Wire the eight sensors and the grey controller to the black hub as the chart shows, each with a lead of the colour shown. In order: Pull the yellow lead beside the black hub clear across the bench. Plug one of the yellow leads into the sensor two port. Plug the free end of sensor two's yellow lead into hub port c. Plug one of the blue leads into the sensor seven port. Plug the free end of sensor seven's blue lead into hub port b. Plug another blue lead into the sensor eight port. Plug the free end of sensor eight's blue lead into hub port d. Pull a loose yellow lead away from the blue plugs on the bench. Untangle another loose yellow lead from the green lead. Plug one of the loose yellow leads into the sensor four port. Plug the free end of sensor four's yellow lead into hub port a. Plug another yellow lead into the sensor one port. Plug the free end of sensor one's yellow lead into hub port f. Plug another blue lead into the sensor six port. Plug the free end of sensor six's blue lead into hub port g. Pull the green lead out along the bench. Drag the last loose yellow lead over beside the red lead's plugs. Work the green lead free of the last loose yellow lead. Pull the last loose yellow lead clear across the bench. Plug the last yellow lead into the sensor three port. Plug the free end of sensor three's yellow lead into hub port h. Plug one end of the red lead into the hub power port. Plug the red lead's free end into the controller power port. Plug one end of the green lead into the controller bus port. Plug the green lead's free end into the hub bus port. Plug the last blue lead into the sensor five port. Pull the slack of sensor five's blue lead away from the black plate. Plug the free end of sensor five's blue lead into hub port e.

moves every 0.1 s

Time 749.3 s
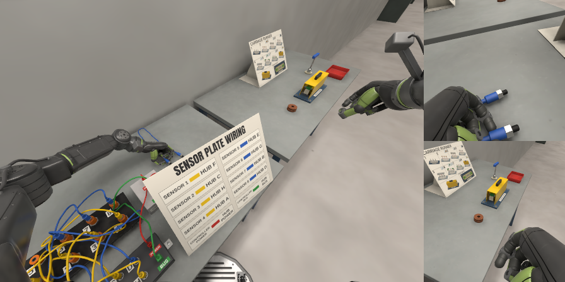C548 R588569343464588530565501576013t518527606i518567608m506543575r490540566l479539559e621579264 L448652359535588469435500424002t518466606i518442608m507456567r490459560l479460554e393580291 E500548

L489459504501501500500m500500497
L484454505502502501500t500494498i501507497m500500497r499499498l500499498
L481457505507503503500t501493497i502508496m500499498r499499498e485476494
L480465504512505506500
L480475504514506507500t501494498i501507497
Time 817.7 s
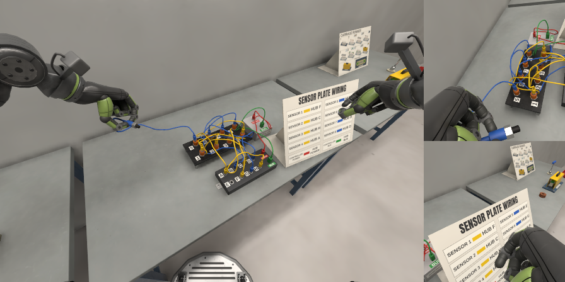C548 R588568343464588530565500576013t518527606i518567608m506543575r490540566l479539559e621579264 L444572333524595482472489405002t518466606i519444608m507455563r490457556l478458551e371550271 E500548

L506483498500492502500i503513492
L503491499500497500500t502486492i503512492
L500497499500499500500t501491495i502508495r500499499l500500499
Lt501494497i501505497
hold
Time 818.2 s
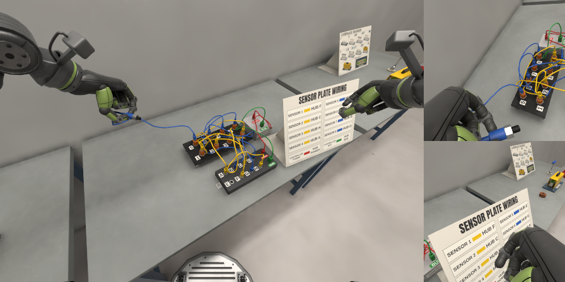C548 R588568343464588530565501576013t518527606i518567608m506543575r490540566l479539559e622579265 L445567333524596484480488403002t518466606i519443608m507455563r490457555l478458551e372547273 E500548

Li501506497
hold
hold
B502504498
B504508496
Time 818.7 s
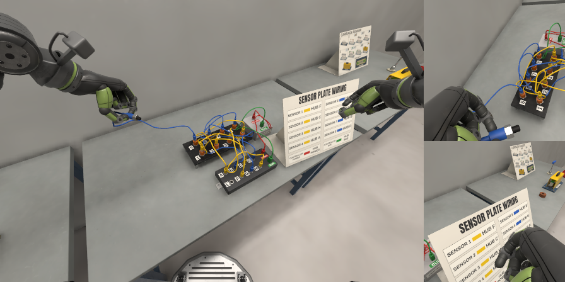C548 R588568343464588530565501576013t518527606i518567608m506543575r490540566l479539559e621579265 L445567333524596484480488403002t518466606i519443608m507455563r490457555l478458550e372547273 E500548

B504508497
hold
hold
hold
hold
